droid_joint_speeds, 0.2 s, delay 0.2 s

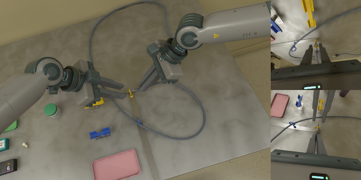R joints 103 28 -114 92 -58 43 -38, 663 -7 918, 4 56 -83, 100 -7 0, 6. L joints 105 32 -117 86 137 -52 117, 670 71 933, -5 -57 -82, 100 -9 0, 26. Torso joints 643. Camera 374 53 1521, 43 -5 -90, -35 -93 -12

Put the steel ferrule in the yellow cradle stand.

[-0.01, -0.08, 0.01, -0.05, -0.01, -0.01, 0.05, 1.00, -0.04, -0.02, 0.00, -0.01, -0.02, 0.03, 0.00, 0.79, 0.000]
